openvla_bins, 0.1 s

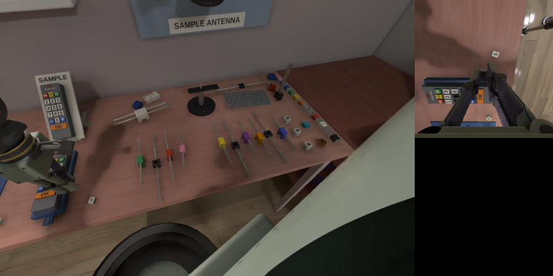R -355 114 442, 0 63 78, 27 75 -60, 13. Base. Camera 495, 0 -63 -78

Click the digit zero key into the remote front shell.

121 127 128 127 107 101 16 128 128 128
